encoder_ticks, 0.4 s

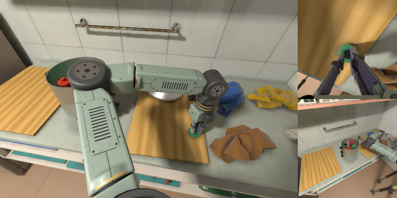R joints -24 104 91 119 78 83 -110, 564 -250 43, 0 0 -100, 26 -96 0, 12. Torso joints 605. Base. Camera 238 -10 559, 72 -9 -69, -12 -99 0
1777,3227,3081,3407,2939,2989,796,12,605,0,0,2048

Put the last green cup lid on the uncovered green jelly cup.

1764,3242,3056,3404,2915,3004,808,8,606,0,0,2048
